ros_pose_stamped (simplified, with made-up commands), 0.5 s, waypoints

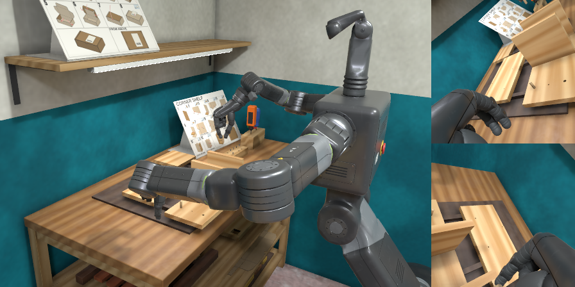R 457 -65 246, 0 0 -100, 81 59 0, 0, tips 15 38 124, 16 56 126, 6 45 62, -10 43 56, -22 42 51. L 405 394 163, 15 -21 -97, -55 79 -26, 39, tips 15 -20 124, 24 -74 125, 6 -74 125, -10 -40 65, -21 -39 59. Base. Camera -175 1117 689, 46 -82 -34, -87 -50 3
right_pose: {position: {x: 0.4567, y: -0.0648, z: 0.2458}, orientation: {x: -0.454, y: -0.891, z: 0.000, w: 0.002}}
right_gripper: {position: 0.0000}
right_thumb: {thumb_x: 0.0152, thumb_y: 0.0384, thumb_z: 0.1244}
right_index: {index_x: 0.0161, index_y: 0.0559, index_z: 0.1256}
right_middle: {middle_x: 0.0062, middle_y: 0.0450, middle_z: 0.0624}
right_ring: {ring_x: -0.0101, ring_y: 0.0434, ring_z: 0.0557}
right_little: {little_x: -0.0218, little_y: 0.0419, little_z: 0.0507}
left_pose: {position: {x: 0.4054, y: 0.3942, z: 0.1632}, orientation: {x: -0.297, y: 0.946, z: -0.124, w: 0.040}}
left_gripper: {position: 0.0385}
left_thumb: {thumb_x: 0.0149, thumb_y: -0.0201, thumb_z: 0.1242}
left_index: {index_x: 0.0237, index_y: -0.0737, index_z: 0.1248}
left_middle: {middle_x: 0.0060, middle_y: -0.0735, middle_z: 0.1251}
left_ring: {ring_x: -0.0096, ring_y: -0.0405, ring_z: 0.0655}
left_little: {little_x: -0.0214, little_y: -0.0387, little_z: 0.0593}
base: {forward: 0.0000, left: 0.0000, turn_left: 0.000}

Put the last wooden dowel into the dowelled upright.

right_pose: {position: {x: 0.4122, y: 0.0994, z: 0.2140}, orientation: {x: -0.353, y: -0.936, z: -0.001, w: 0.003}}
right_thumb: {thumb_x: 0.0168, thumb_y: 0.0507, thumb_z: 0.1202}
right_index: {index_x: 0.0181, index_y: 0.0446, index_z: 0.1213}
right_middle: {middle_x: 0.0061, middle_y: 0.0450, middle_z: 0.0622}
right_ring: {ring_x: -0.0104, ring_y: 0.0428, ring_z: 0.0559}
right_little: {little_x: -0.0214, little_y: 0.0419, little_z: 0.0507}
left_pose: {position: {x: 0.4053, y: 0.3941, z: 0.1633}, orientation: {x: -0.297, y: 0.946, z: -0.124, w: 0.040}}
left_gripper: {position: 0.0383}
left_thumb: {thumb_x: 0.0148, thumb_y: -0.0202, thumb_z: 0.1242}
left_index: {index_x: 0.0238, index_y: -0.0740, index_z: 0.1248}
left_middle: {middle_x: 0.0058, middle_y: -0.0742, middle_z: 0.1251}
left_ring: {ring_x: -0.0096, ring_y: -0.0404, ring_z: 0.0656}
left_little: {little_x: -0.0209, little_y: -0.0386, little_z: 0.0589}
base: {forward: 0.0000, left: 0.0001, turn_left: 0.000}
